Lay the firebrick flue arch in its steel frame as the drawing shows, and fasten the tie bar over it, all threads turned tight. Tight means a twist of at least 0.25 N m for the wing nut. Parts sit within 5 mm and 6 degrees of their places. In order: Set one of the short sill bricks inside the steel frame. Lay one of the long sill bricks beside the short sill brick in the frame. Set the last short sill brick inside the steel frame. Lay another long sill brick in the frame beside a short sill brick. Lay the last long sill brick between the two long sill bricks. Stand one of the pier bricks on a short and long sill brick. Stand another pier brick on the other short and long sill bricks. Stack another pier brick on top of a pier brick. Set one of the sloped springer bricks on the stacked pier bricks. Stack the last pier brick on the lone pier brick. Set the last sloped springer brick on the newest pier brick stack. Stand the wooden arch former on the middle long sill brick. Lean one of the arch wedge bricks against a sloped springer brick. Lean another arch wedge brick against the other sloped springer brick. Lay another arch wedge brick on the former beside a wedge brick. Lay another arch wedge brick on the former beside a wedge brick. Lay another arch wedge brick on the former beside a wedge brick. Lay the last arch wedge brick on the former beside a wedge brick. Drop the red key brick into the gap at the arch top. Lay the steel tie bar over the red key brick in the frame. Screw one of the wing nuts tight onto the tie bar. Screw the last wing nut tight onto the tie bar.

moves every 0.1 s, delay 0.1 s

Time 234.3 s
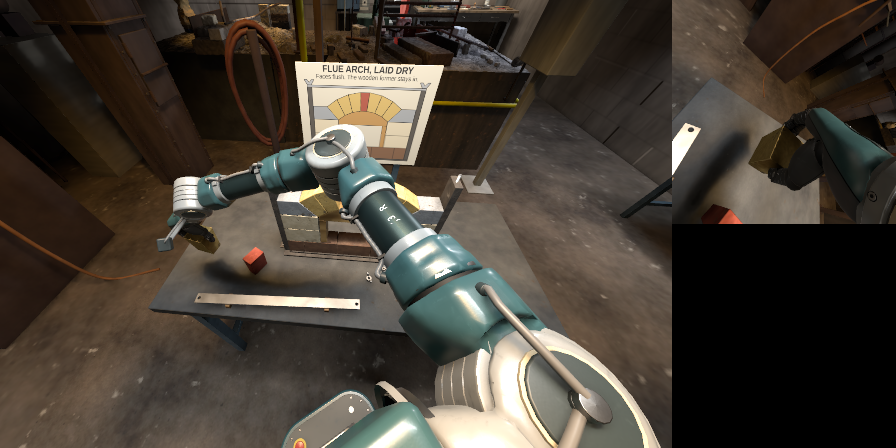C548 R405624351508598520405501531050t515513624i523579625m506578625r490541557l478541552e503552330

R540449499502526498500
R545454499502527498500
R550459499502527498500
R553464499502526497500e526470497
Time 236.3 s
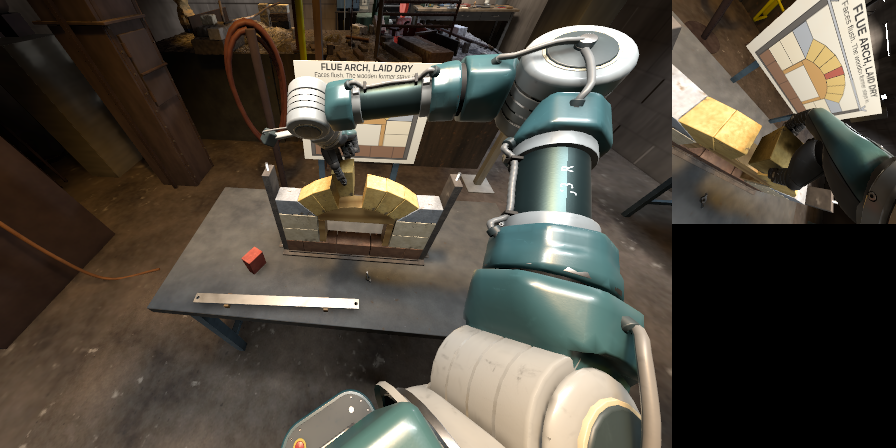C548 R506587369537593495510501599050t515513624i523578625m506578625r490542556l478542551e565523324

R502508498
R500501498
hold
hold
hold
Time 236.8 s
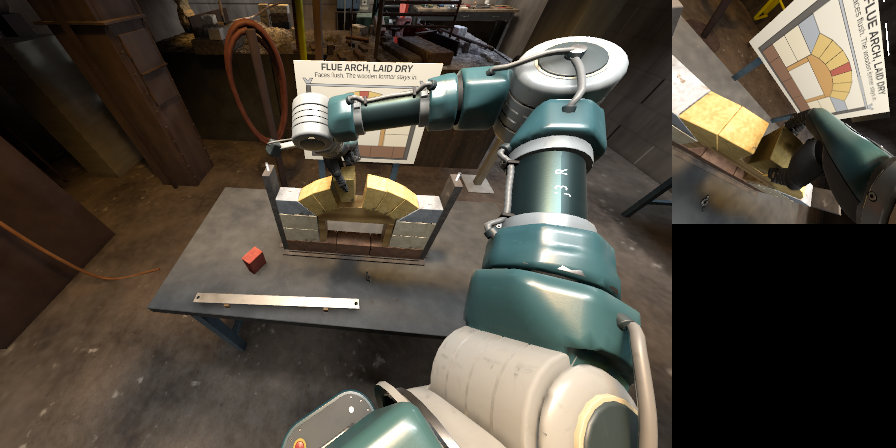C548 R507589369537593495510501599050t515513624i523578625m506578625r490542556l478542551e566525325

R498503499500499500500
R497507500
R496509501499499501500
R496508501499499501500
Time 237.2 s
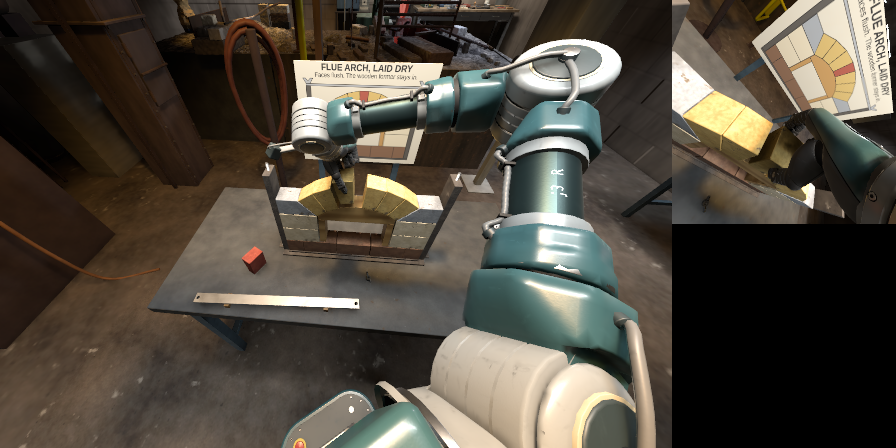C548 R506592370536593495509502600050t515513624i523578625m506578625r490542556l478542551e565526326

R497507499
R498506498
R499504498
R500503499
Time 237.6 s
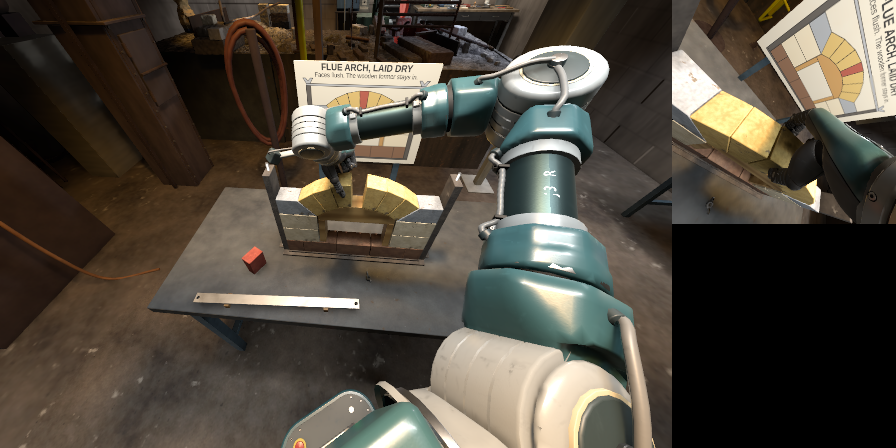C548 R505595370536593495509502600050t515513624i523578625m506578625r490542556l478542551e564527326

R500501499500499500500
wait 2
Rt502531493i499483497m500485497r500501500
R499499498t500511499i500494499m500495499
Rt500499500i500501500m500501500r500499500
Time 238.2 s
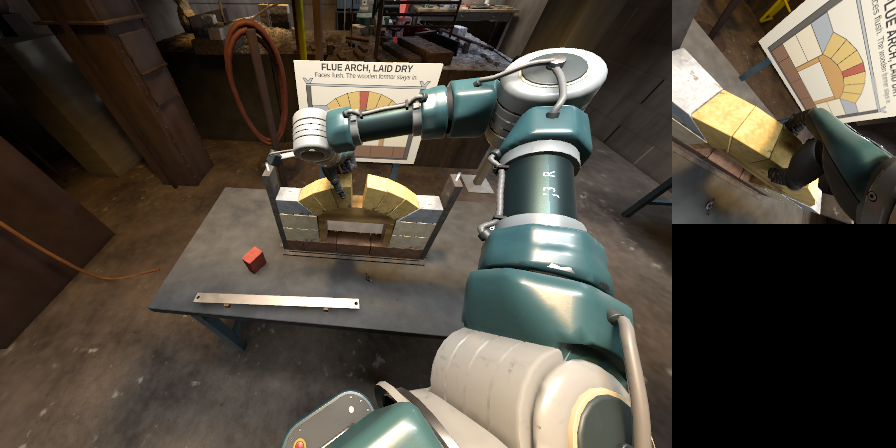C548 R505596370536593495508502600051t515512624i524579625m506578625r490542556l478542551e565527327

Rt500499500i500501500m500501500r500499500
Rt500499500i500502500m500502500
Rt500499500i500502500m500502500
R499498499t500495499i500506500m500506500r500500501l500499501
R499496499500501500500t500491499i500510500m500511500r500498503
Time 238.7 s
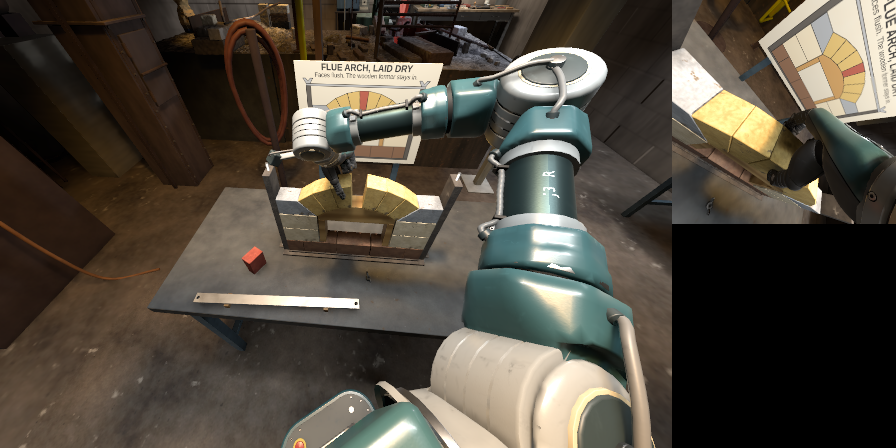C548 R505596370536593495508502600057t515509624i524582625m506581625r490542556l478542551e564527327

R496487499501503501500t500488500i500514500m500514500r500499506l501498505
R491478499501506502500t500492500i500509500m500509500r500499504l501499503
R481468498501511503500t500497500i500504500r500500503l501499506e481484501
R470463496501515505500r500500502e470480502
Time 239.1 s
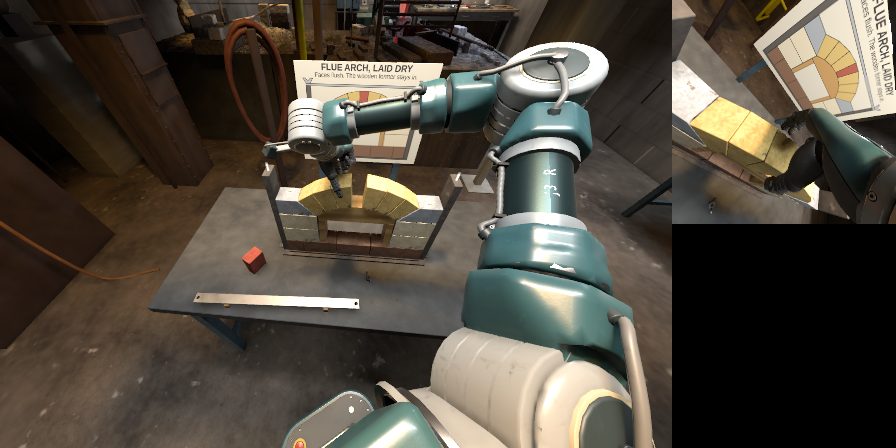C548 R503591370534594494512502599082t515498624i524595625m506595625r490540561l478540555e563526326

R458465488502518506500r500500502l500499504e459481503
R450474479503520506500r500500502e451486504
R446488470503520506500r500500502e447491503
R445502465503518505500r500500502e444489498
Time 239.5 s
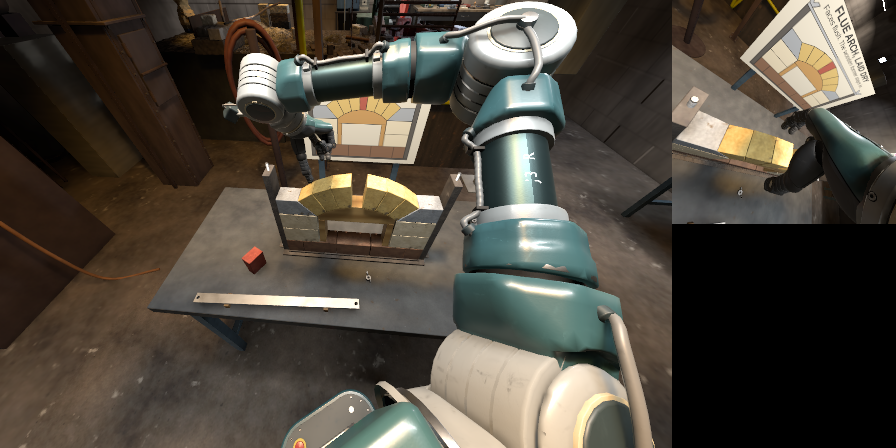C548 R487577366525596490537500593082t514498624i524595625m506595625r490540564l478539559e546518328

R446512465503513504500l501500500e442492495
R445516469502509503500e442501495
R443521476e442512495
R442525484
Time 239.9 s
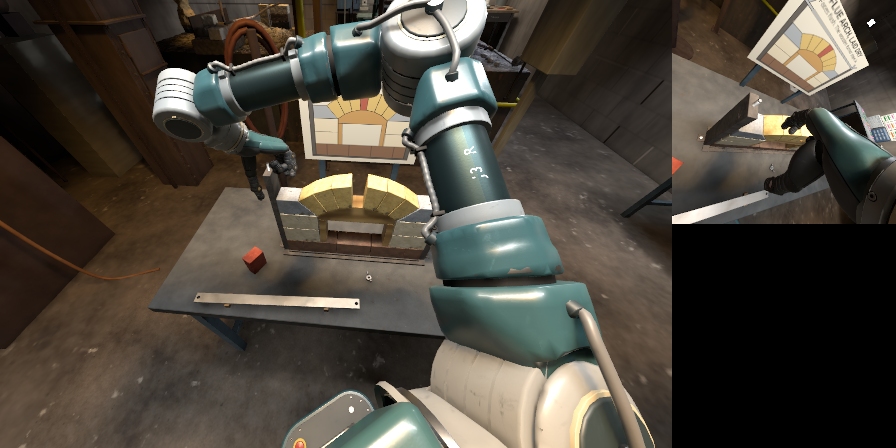C548 R463581353517598490555499583082t515498624i524595625m506595625r490540565l479539560e522515327

R448536494500500500500
R457546501
R470555504
R480561505
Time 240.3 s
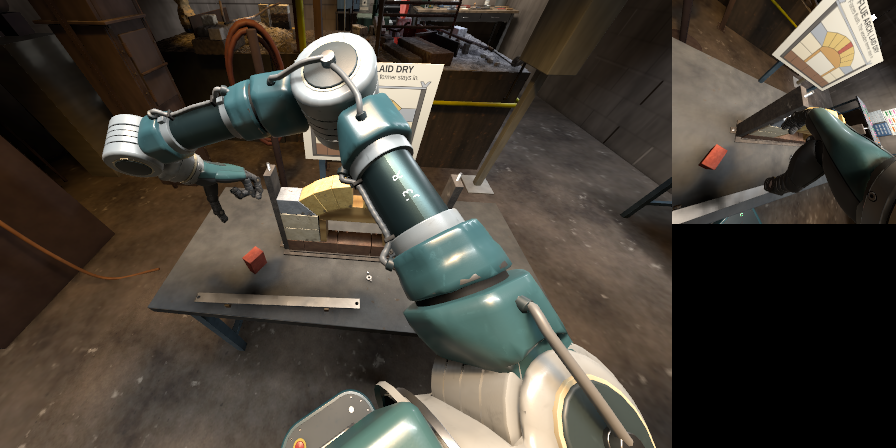C548 R441596349517598490557499582082t515498624i524595625m506595625r490540565l479539559e499526324

R488565504
R493565503
R497561502e490549499
R499555501
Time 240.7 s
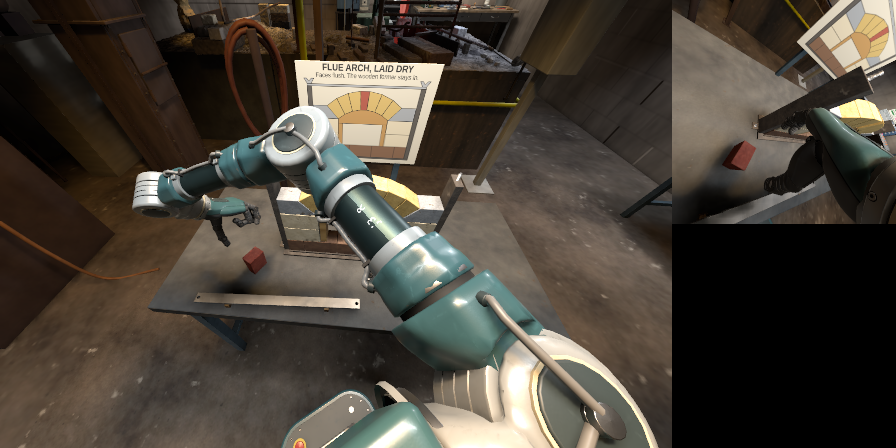C548 R434623351517598489556499583082t515498624i524595625m506595625r490540565l479539559e490545323

R500544500e500548498
R500532500e501541497
R501518500e501524497
Re499508498
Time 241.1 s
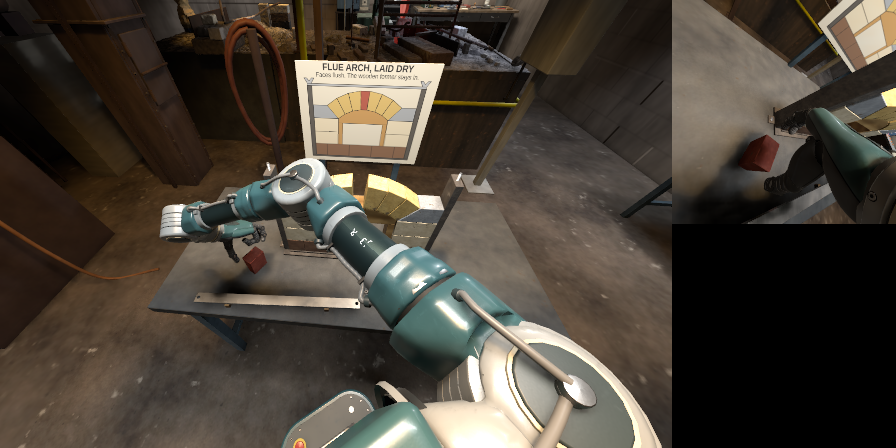C548 R434644351517598490556499583082t515498624i524595625m506595625r490540565l479539559e489566322

hold
hold
R501508499t500508500i500495500m500495500e499511498
R501516499e500520496
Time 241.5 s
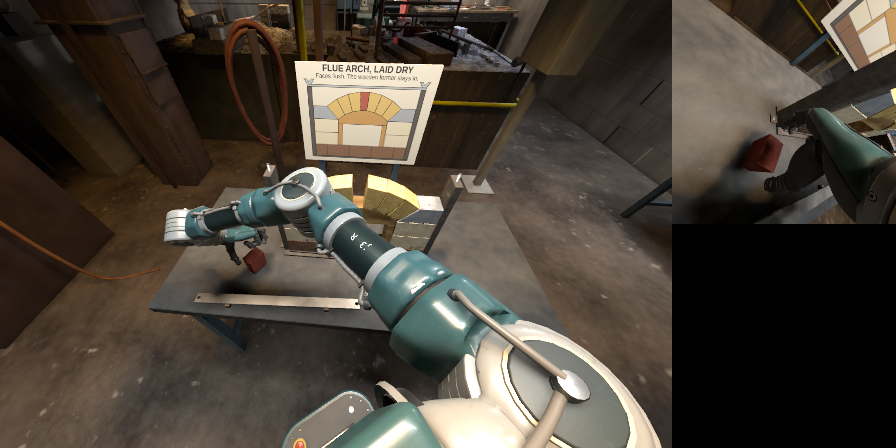C548 R434645351516598490556499583082t515498624i524595625m506595625r490540565l479539559e489566322

R501520499t500507500i500495500m500495500e500523494
R500518499t500506500i500495500m500495500e499522493
R500515498t500506500i500495500m500495500e499517494
R500510498t500506500i500495500m500495500e499513495
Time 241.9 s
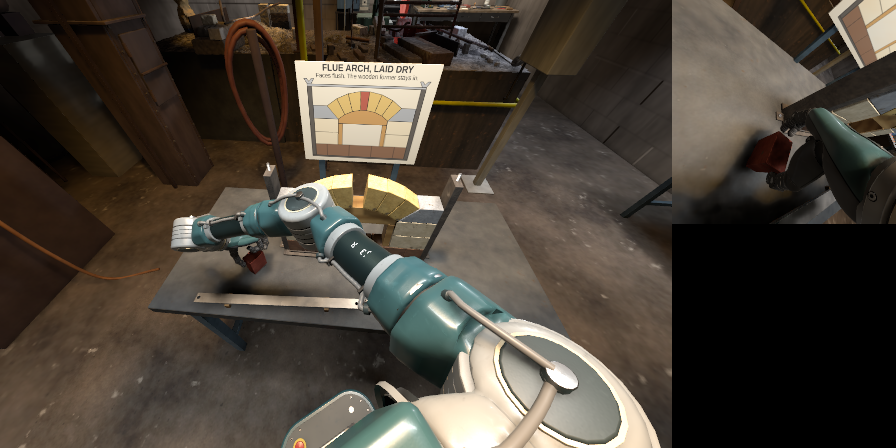C548 R434652351516598490556499583067t515507624i524589625m506589625r490540565l479539559e489575320

R500506499t500505500i500495500m500495500e500509496
R500503499t500505500i500495500m500495500e500507497
R500502499t500500501i500495500m500495500e500507497
Ri500499500m501500500
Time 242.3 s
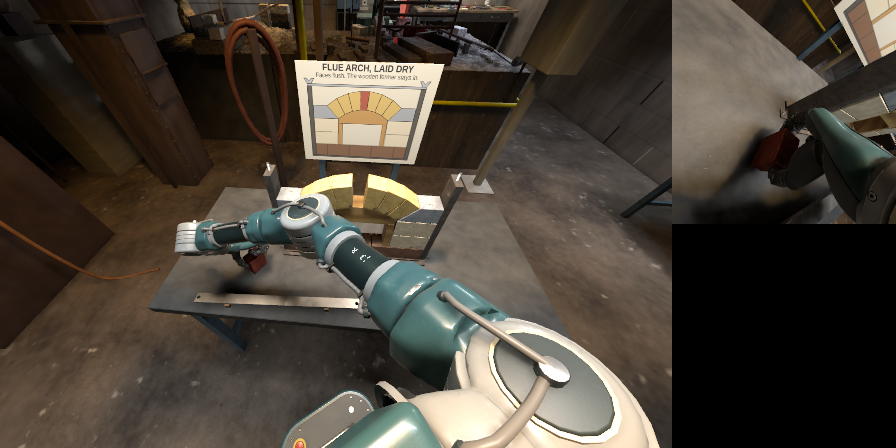C548 R434655351516598490556499583055t515512624i524583625m506583625r490540565l479539559e489579319

Rt501515499i499494500m500494499r500500499l500500499
R500500499t503531493i499487498m500488497r500500497l500500497
Rt504541488i499481497m499482495l501500497
Rm500481495r500500497
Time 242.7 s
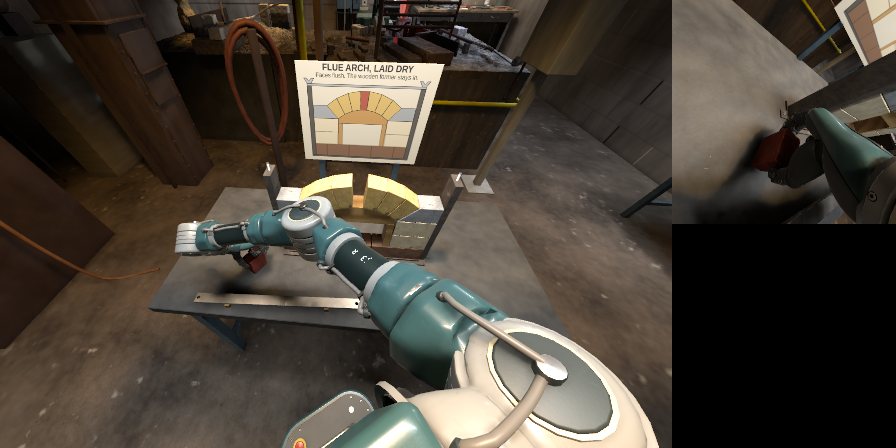C548 R434655351516598490556499583052t515514625i523581625m506581625r490540564l479539558e489580319

Rt504540488i498478496m500479495r500500497l501501497
hold
R500498499i498478496r500500497l500500498
R501490499500499500500t504540487r500501497l500500498
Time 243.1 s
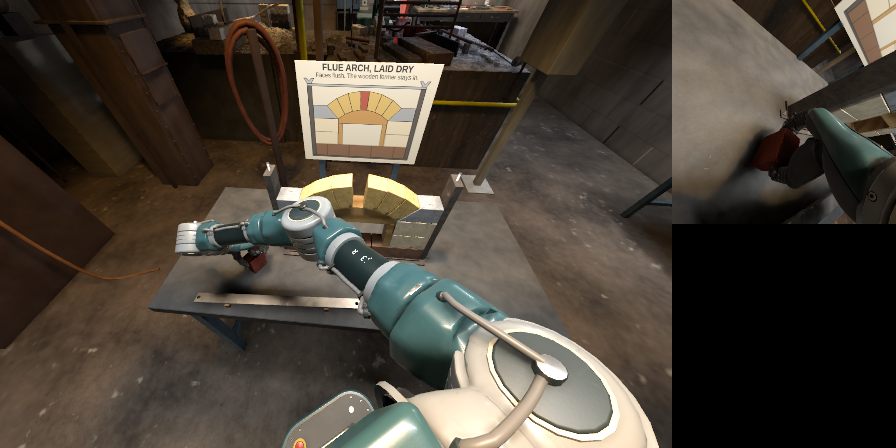C548 R434655351516598490556499583051t515515625i524581625m507581625r490540560l479540554e489580319

R501479498500497500500
R504467497501495500500
R509457496500492500500m499479494r500501498l500501498
R517450495500489500500
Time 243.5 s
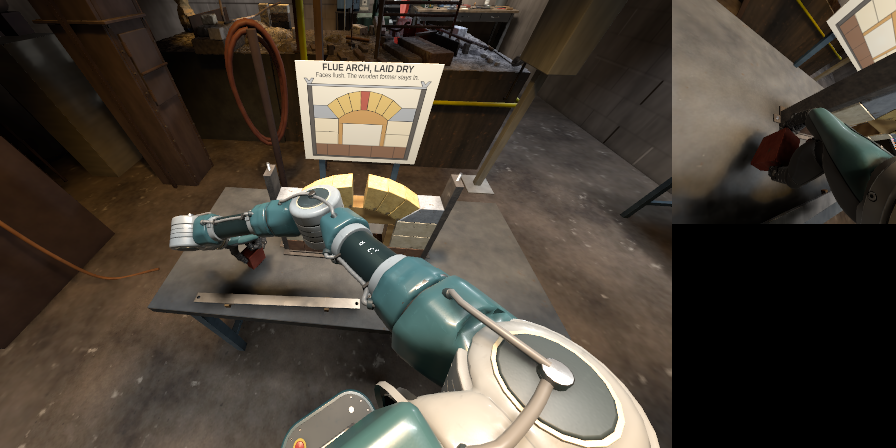C548 R435645351517598492551499586050t515515625i524581625m507581625r490541558l479540553e493576322

R526447493500487500500e539470524
R536450491500485500500r499502499l500501499e547458524
R543454490499483499500e551449520
R547458490499484499500
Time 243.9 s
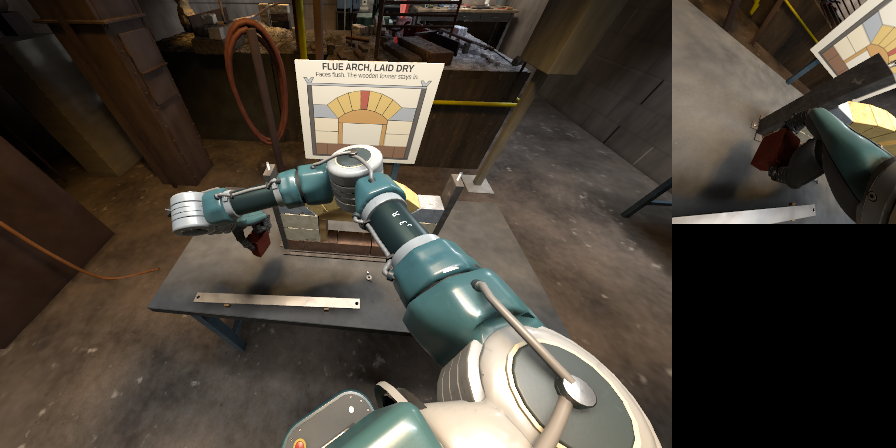C548 R448623348517598495532499595050t515515625i524581625m507581625r490542556l478541551e510561333

R546457492499486499500e554460507
R543455495499488499500e552465502
R539450499499491499500e550470498
R536448503500495499500e546470494
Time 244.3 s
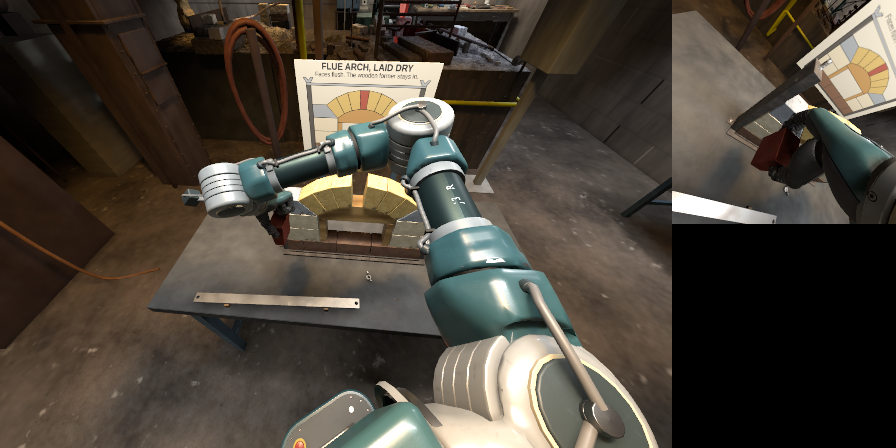C548 R466605346519598498513500599050t515515625i524581625m507581625r490543556l478541551e533544336

R534447506e541465489
R534448510e540470487
R536450514e542480486
R541457518e544490485
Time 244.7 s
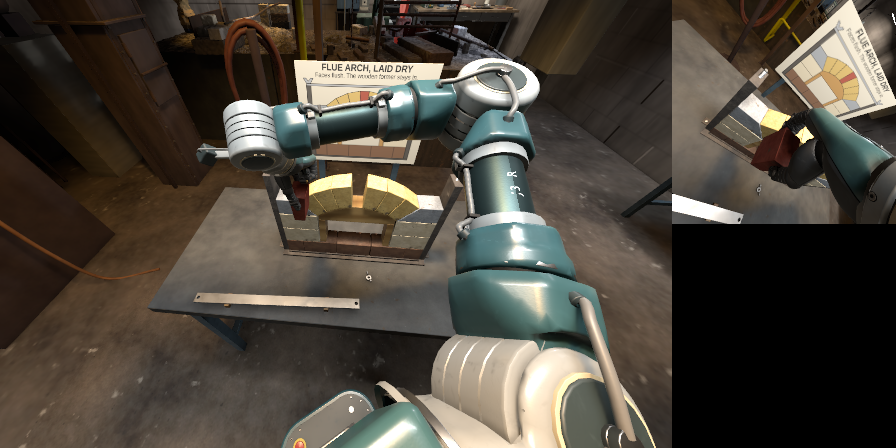C548 R482584350519598498510500599050t515515625i524581625m507581625r490543556l478541551e551531332

R545465522e545498484
R549477526e546506483
R550489527500500500500e544512482
R545503524
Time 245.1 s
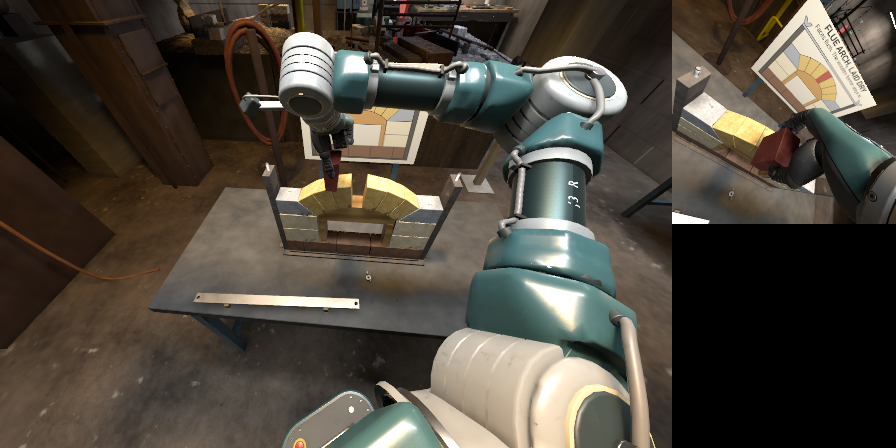C548 R501571360519598497510501599050t515515625i524581625m507581625r490543556l478541551e570529325

R536513520
R523519513
R512518506
R503511501
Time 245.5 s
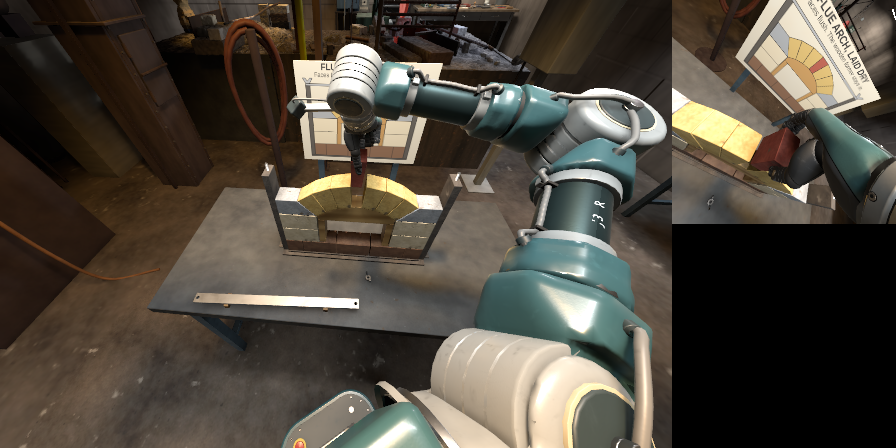C548 R515577368519598497510501599050t515515625i524581625m507581625r490543556l478541551e582536319

hold
R500499498
hold
R500500498
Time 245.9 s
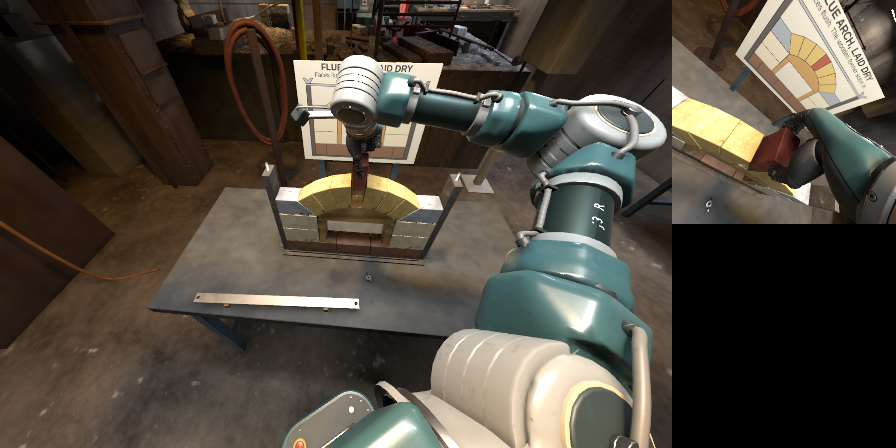C548 R516579368519598497510501599050t515515625i524581625m507581625r490543556l478541551e583538319

R500504498
R500510498500500499500
R500516498
R499519498
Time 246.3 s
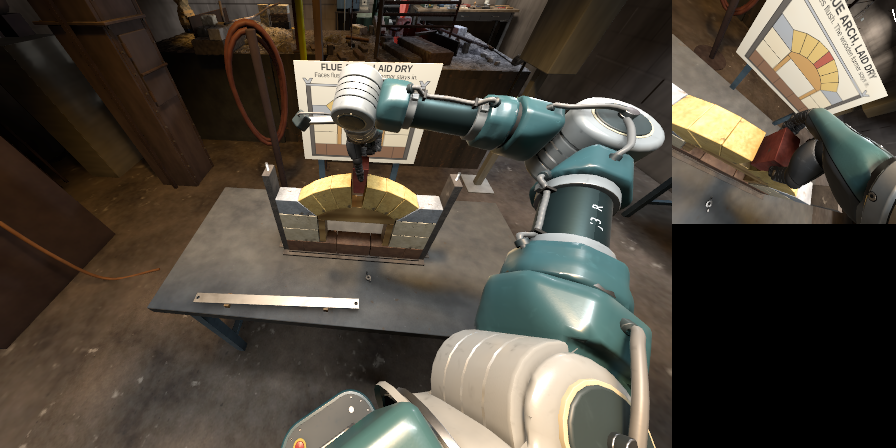C548 R516582368520598497510501599050t515515625i524581625m507581625r490543556l478541551e584538319

R500521498
R500519498e503505499
R500516498e502502499
R499511499
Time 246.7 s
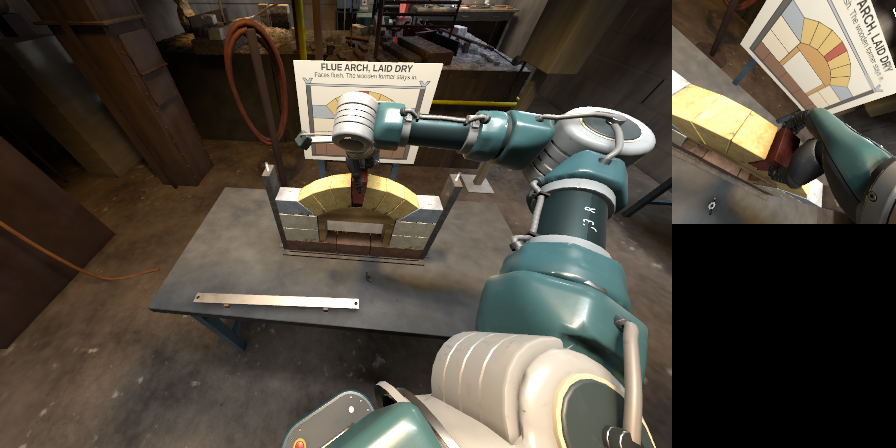C548 R516591368520598497510501599050t515515625i524581625m507581625r490543556l478541551e584541319

R499507499
R499505498
R499503498
hold
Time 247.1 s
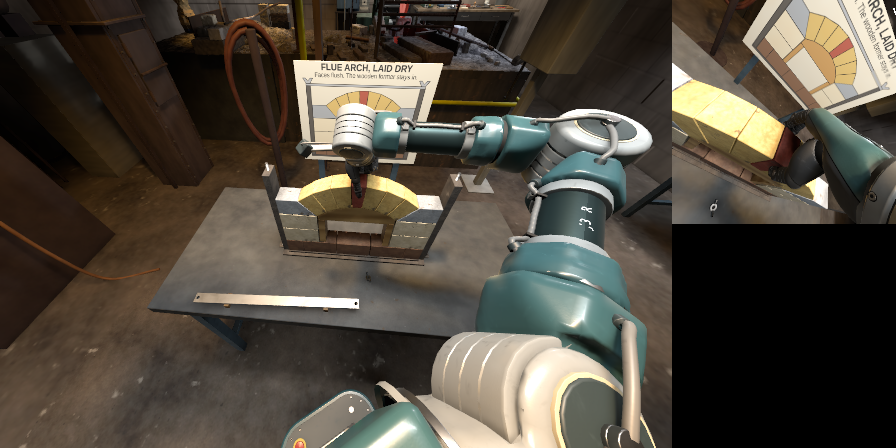C548 R516595368520598497510501599050t515515625i524581625m507581625r490543556l478541551e584542319

hold
Rt501521496i499489499m499489498
R500499499t501500500i500499500m500499500
Rt500499500i500501500m500501500
Rt500499500i500502500m500502500
R499499498t500499500i500502500m500502500
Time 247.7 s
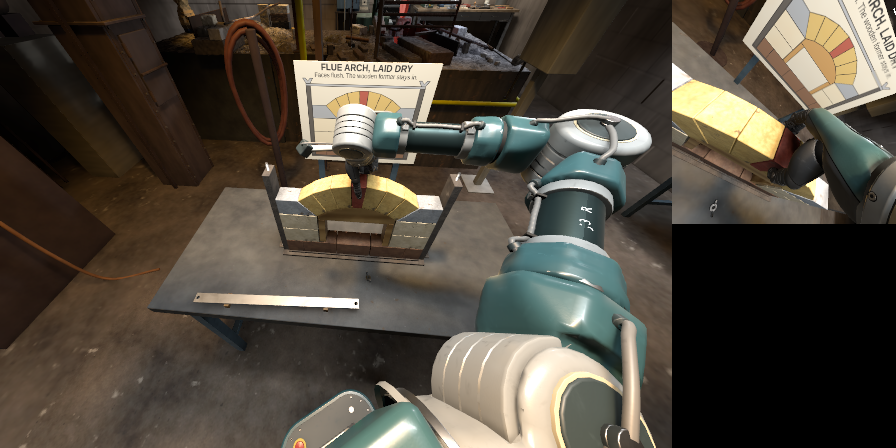C548 R516595368520598497510501599056t515512625i524583625m507583625r490543556l478541551e584542319

Rt500499500i500503500m500503500
R499498498t500491499i500508500m500508500r500499504l500499503
R500495498t500489500i500511500m500511500
R499487498t500491500i500507500m500507500r500498507l501498506
R498477497t500497500i500501500m500502500l501499503
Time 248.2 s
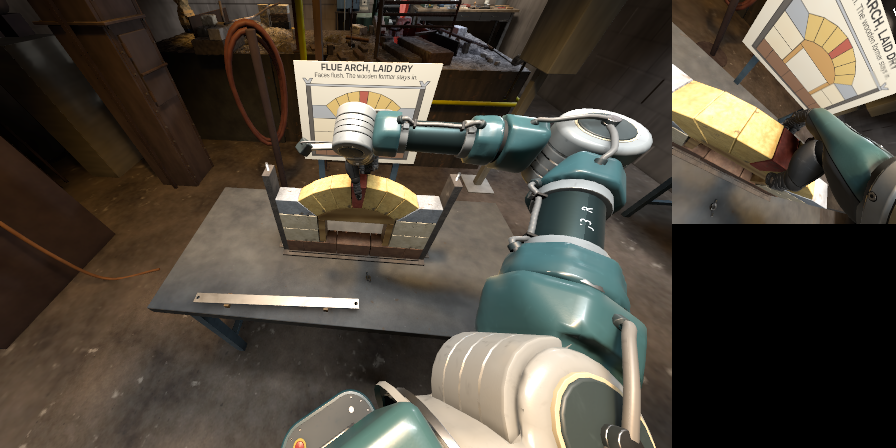C548 R516593368520598497510501599074t515503624i524592626m507592625r490542559l478540553e584542319

R492466493m500498500r500501503
R485460486r500500502l500500502
R471471475500499501500r500500502e482482508
R459489465500499502500r500499503e474483512
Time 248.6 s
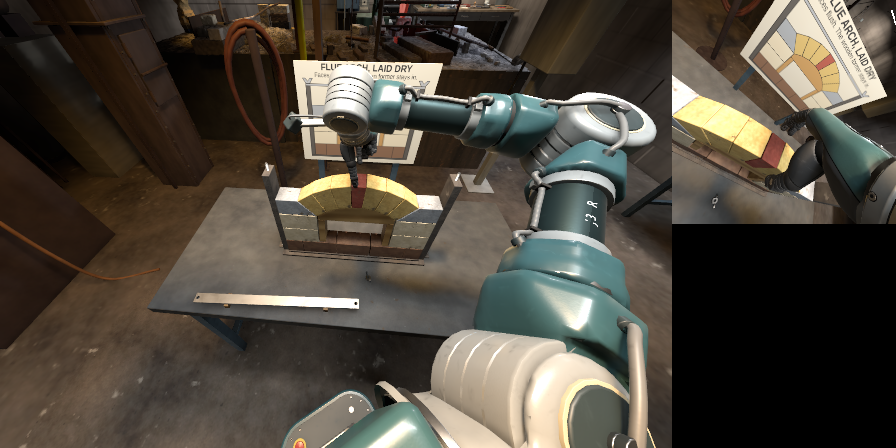C548 R509579363519598498510501600074t515502624i524592626m507591625r490541564l478539558e579535321

R455509461500499503500l501500502
R456524462500499503500
R459535465500499504500
R461540468500499505500e465509516
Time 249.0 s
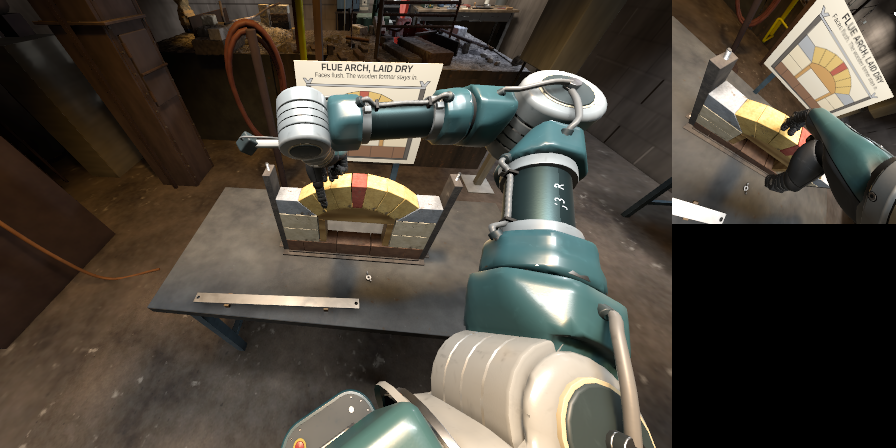C548 R493585349515599499509500600074t515502624i524592626m507591625r490541566l479539559e569533327

R465546471500499505500e465512514
R468550474500499505500
R472553477500499505500
R475555479500498505500
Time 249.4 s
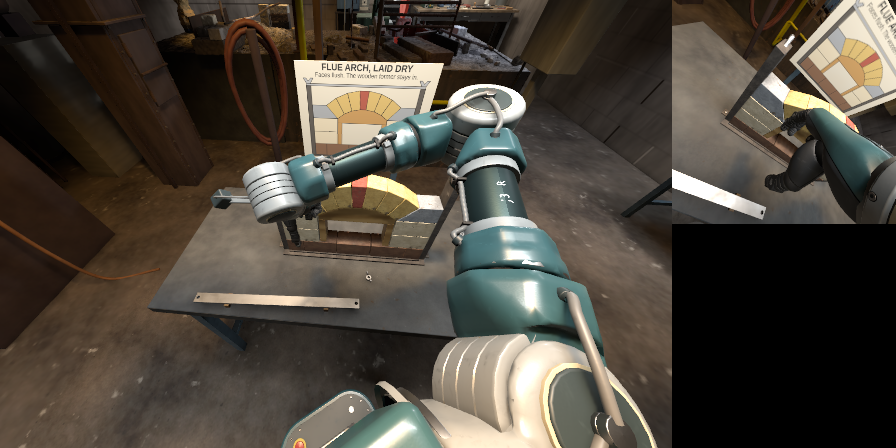C548 R477608337508600499507500600074t515502624i524592626m507591625r490541566l479539559e549542335

R475555479500498504500e468532507
R475555477500499503500e464532505
R474554476500500503500e462535501
R474553476e462536498
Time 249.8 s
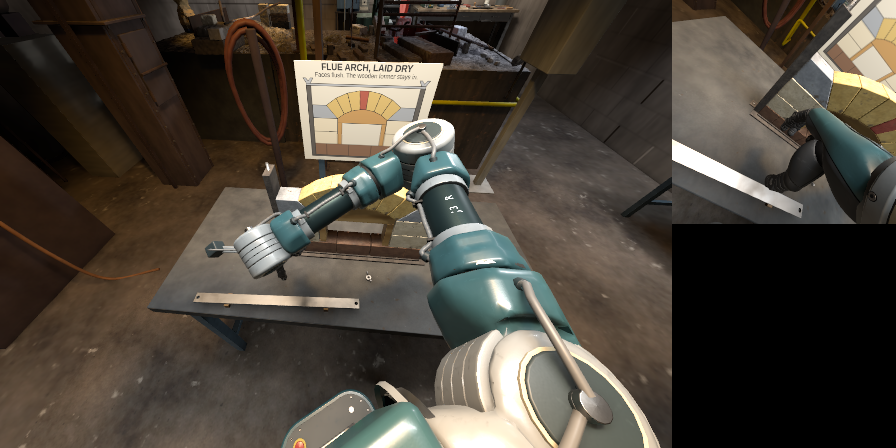C548 R466632328503600499505500600074t515502624i524592626m507591625r490541566l479539559e534556337

R477550478e463535494
R480546481
R486537486501499501500
R491527491
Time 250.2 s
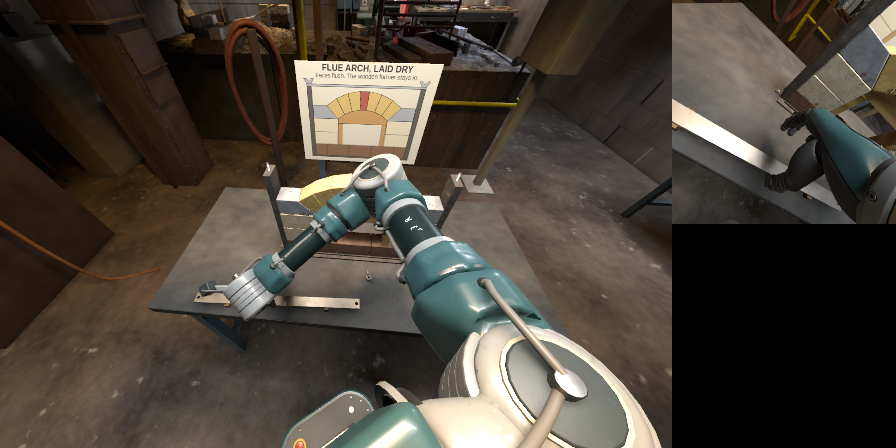C548 R458650320502600500505500600074t515502624i524592626m507591625r490541566l479539559e522568335

R496514495
R499505498
hold
hold
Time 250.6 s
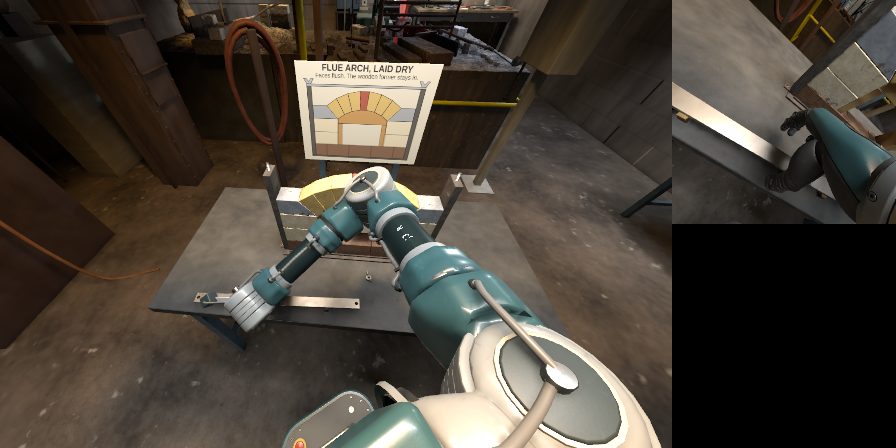C548 R456656319501600500504500600074t515502624i524592626m507591625r490541566l479539559e519573333

R499504499t500503500i500498500m500497500
R499509499500501499500t500509500i500492500m500492500
R500513499t500513500i500489500m500488500e496505498
R500513499t500511500i500489500m500489500
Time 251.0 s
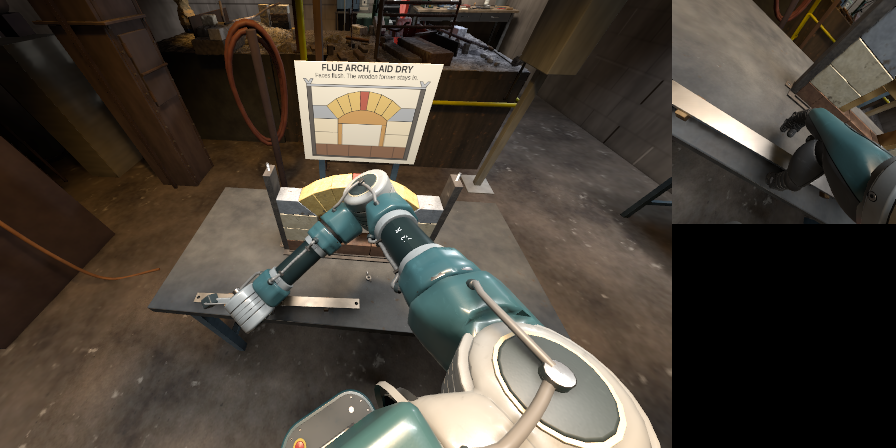C548 R456658319502600500505500600064t515507624i524587626m507586625r490541566l479539559e519575333

R499510499t500505500i500498500m500498500r500500499
R500508499t501517498i499493499m500492498r500500497l500500498
R500505499t500501500i500497500m500499500r500499500l500500501
R500503499t500508499i499493499m500493499r500500499l500500499
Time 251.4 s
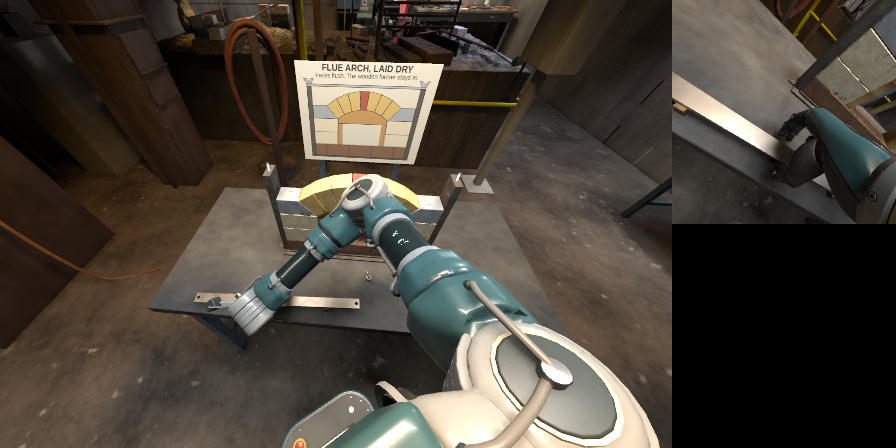C548 R456663319502600500505500600040t516522624i524578625m507576625r490540565l479539558e517577332

Rt499493501i500501500m500502501r500500501l500500501
hold
Rr500500501
hold
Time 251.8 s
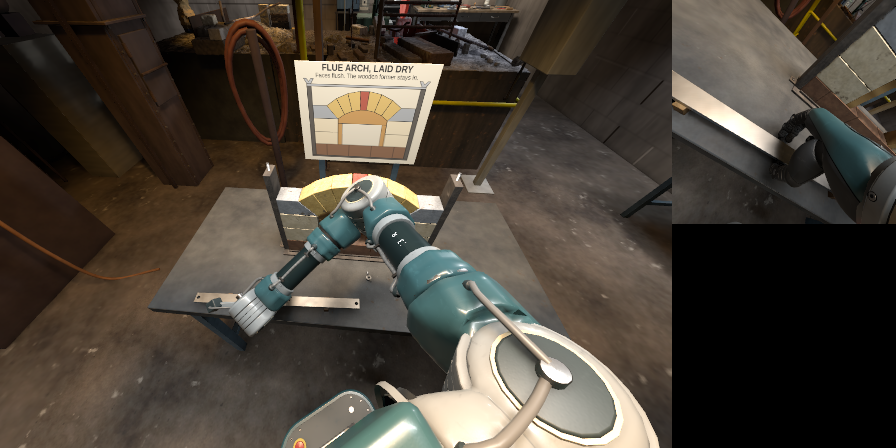C548 R456663319502600500505500600045t515517625i523577625m507577625r490540566l478539559e517577332

Rt500504500i500498500m500497500
Rt500506500i500496500m500495500
Rt500506500i500496500m500495500
Rt500505500i500496500m500495500
Rt500505500i500496500m500495500
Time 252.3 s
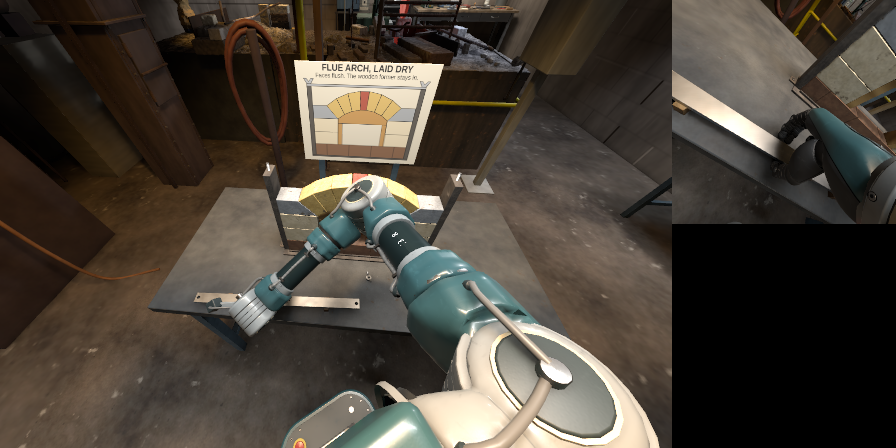C548 R456663319502600500505500600034t515523625i523573625m507572625r490540566l478539559e517577332

Rt500504500i500496500m500495500
Rt500505500i500496500m500495500
Rt500500499i500496501m500499500
Ri500496500
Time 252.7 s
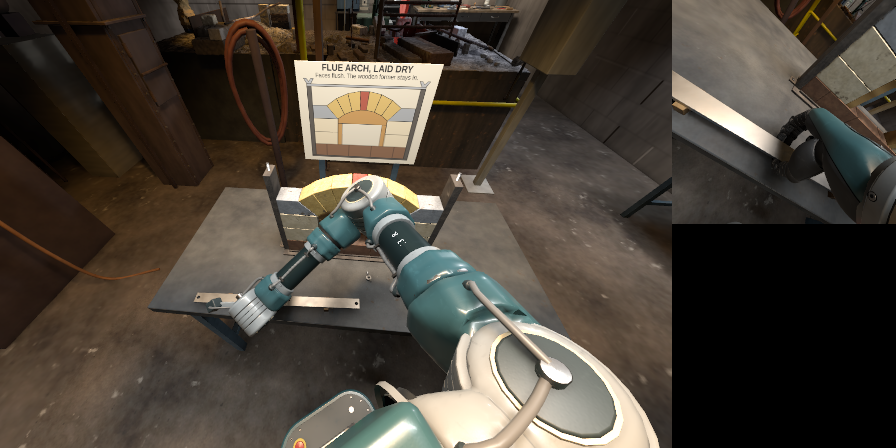C548 R456663319502600500505500600028t515526625i523569625m507568626r490540566l478539559e517577332

Rt500503499i500500499m500498499
Rt501516496i499495498m499492497r500500499l501500499
Rt503528492i499489497m499486495r500500497l501500497
Rt504535487i498484496m499482493
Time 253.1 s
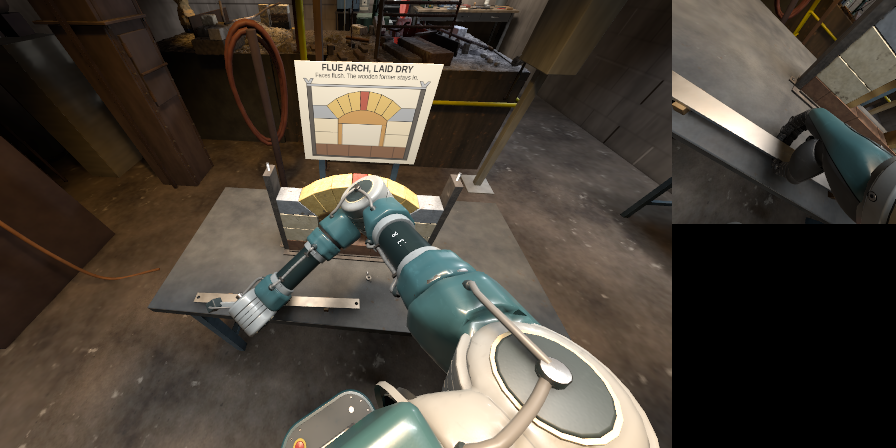C548 R456663319502600500505500600025t515527624i523568625m506568625r490540565l479539559e518577332

Rt504533487i498484495r500500497
Rr500500497l501500498
Rl501501498
Rr500500497l500500498
Rl502498502
hold
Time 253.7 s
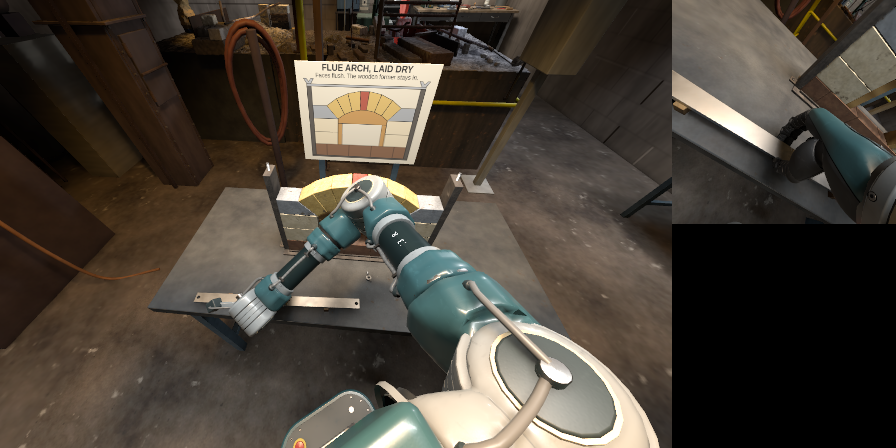C548 R456663319502600500505500600024t515528624i523567625m506567625r490540560l479540555e517577332

hold
Rl502498503
hold
Rl501498503
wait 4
R499495499
R500489499
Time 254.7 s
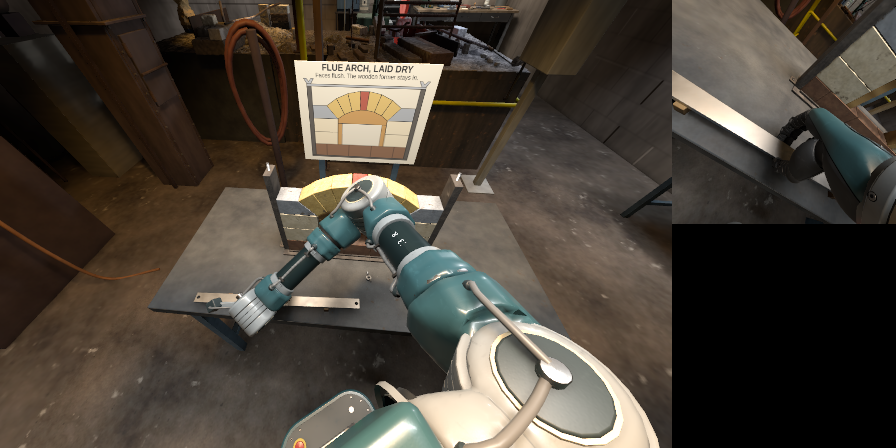C548 R456663319502600500505500600024t515528624i523567625m506567626r490540560l481535560e518577332

R499482500
R499477499e503485505
R499475498e502486504
R499479498e502489503
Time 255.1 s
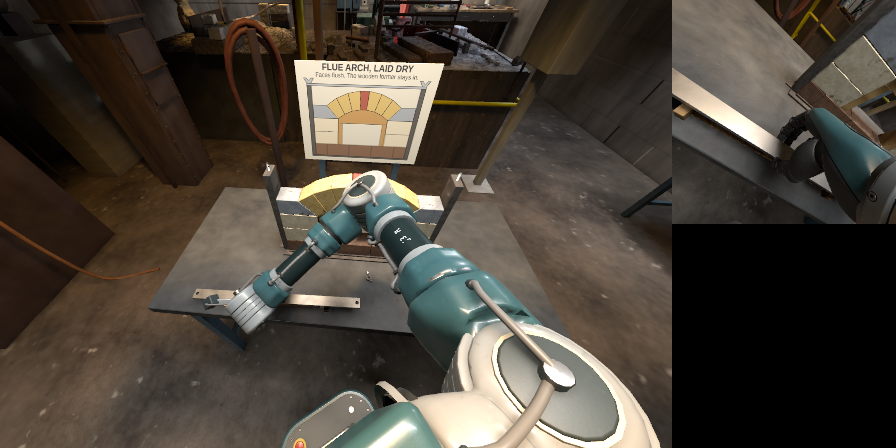C548 R456658319502600500505500600024t515528624i523567625m506567626r490540560l481535560e518574332

R499487499e502493502
R500495499e501497501
Re502499501
hold
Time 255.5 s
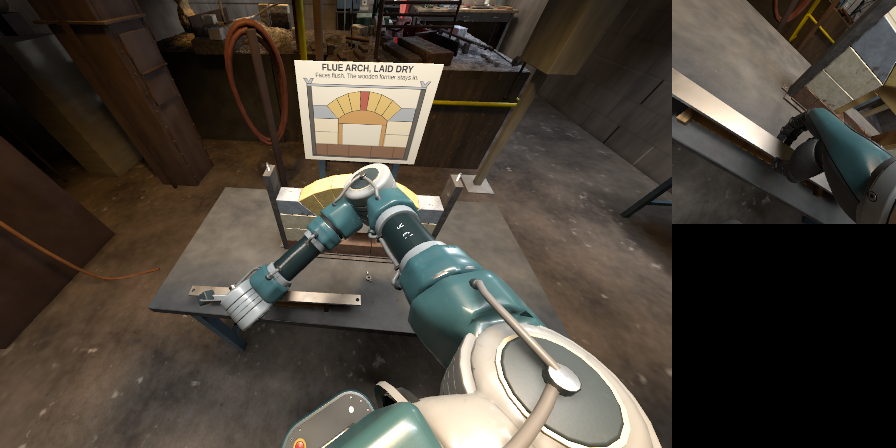C548 R456653319502600500505500600024t515528624i523567625m506567626r490540560l481535560e519572333

R500495499
R502491500
R504486502
R508480506e513486505
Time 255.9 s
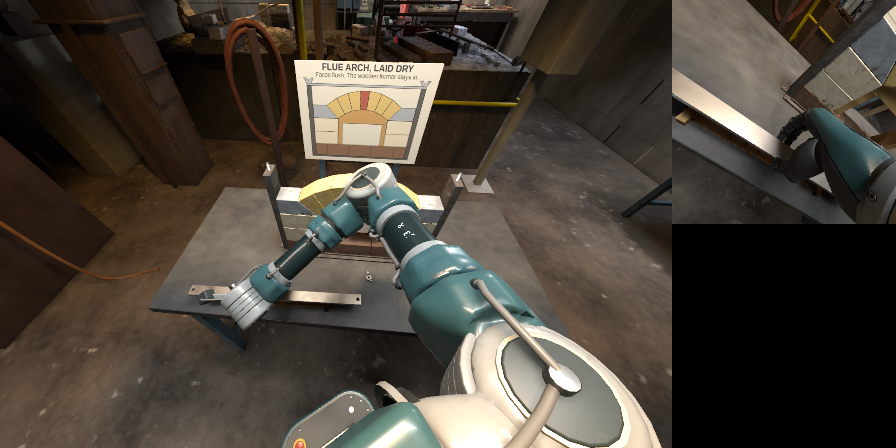C548 R457652319502600500505500600024t515528624i523567625m506567626r490540560l481535560e520571333

R512476508e518482506
R516471511e523478506
R519467513e527476505
R521463515e534472505
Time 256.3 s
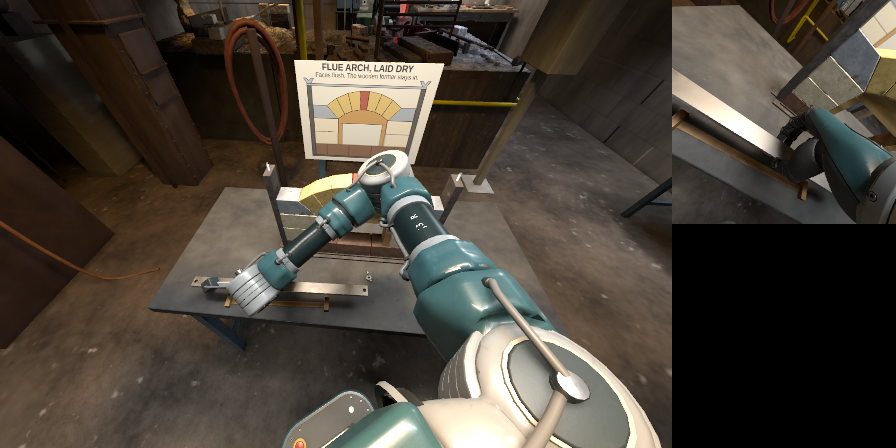C548 R462644323502600500505500600024t515528624i523567625m506567626r490540560l481535560e527565335

R524461516e537472502
R524460517e539475500
R524460517500501500500e539475496
R524460517e540474494
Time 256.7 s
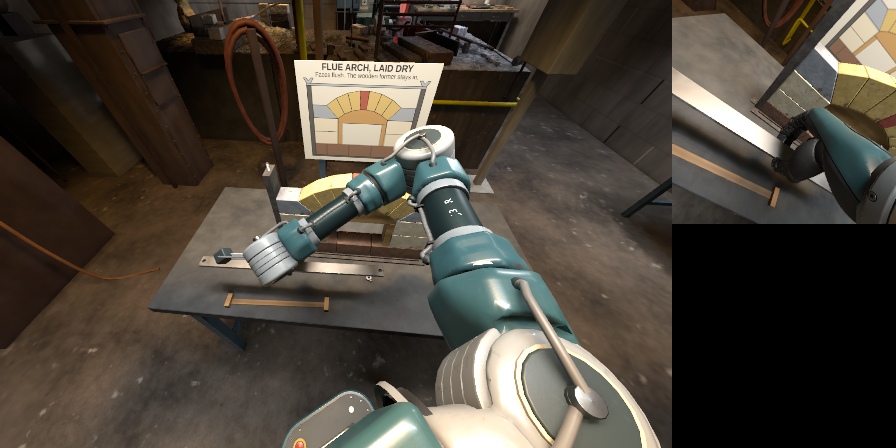C548 R472629330502600500505500600024t515528624i523567625m506567626r490540560l481535560e542554336

R523459517e539478491
R523459518e537481488
R523459517e538484487
R522458517501501500500e535484486
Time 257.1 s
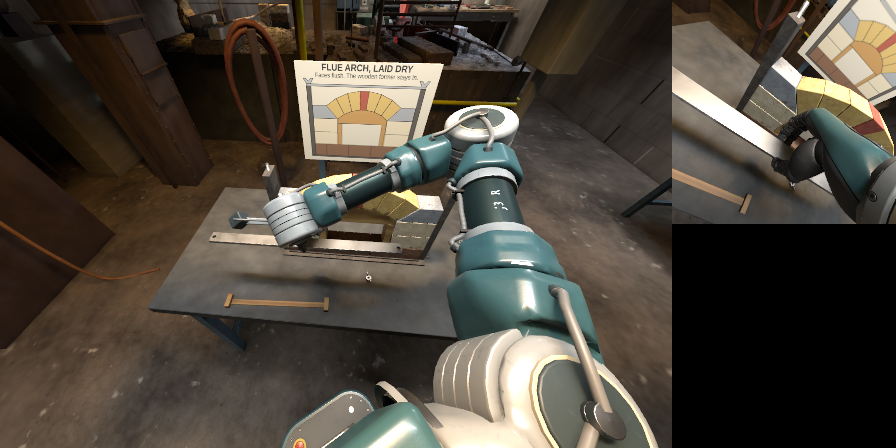C548 R482612338502600499506500600024t515528624i523567625m506567626r490540560l481535560e558544332

R522458517e532486485
R521459517e531489484
R521458518e529491484
R522459518e526493484
